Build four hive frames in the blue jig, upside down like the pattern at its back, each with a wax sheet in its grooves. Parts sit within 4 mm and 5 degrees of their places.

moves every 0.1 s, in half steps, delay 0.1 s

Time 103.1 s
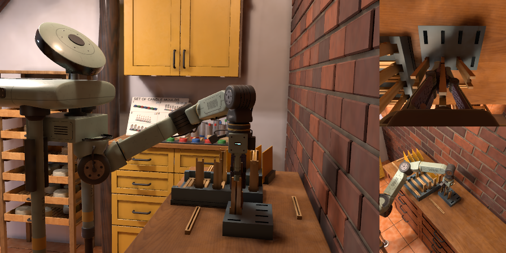C506 R533566527500600500482500402009e493529604

hold
hold
hold
R476498507
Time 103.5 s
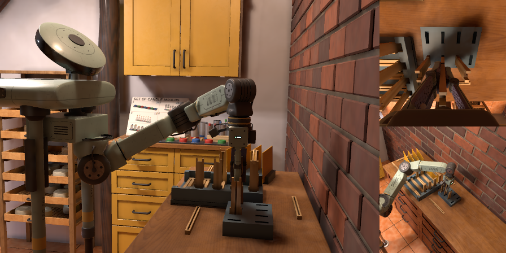C506 R533563527501600500482500402009e492528604

R452494518
R428490536e487500555
R412488552e485508571
R405488567
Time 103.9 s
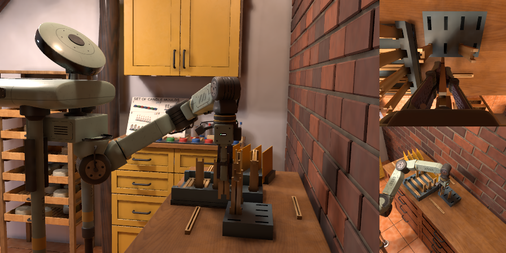C506 R521562532502600500482500402009e490527611

R405486576
R410488580
R413492586
R429496595e448512587
